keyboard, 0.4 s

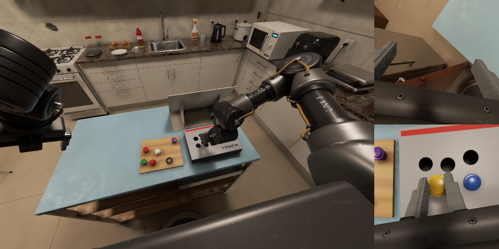R 95 546 393, -22 83 52, 92 0 39, 23. L -417 298 169, -62 78 -8, 62 55 56, 110. Base. Camera 679, 0 75 66, 100 0 0

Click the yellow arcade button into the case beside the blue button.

R> d9 f21 s1 e2 x23
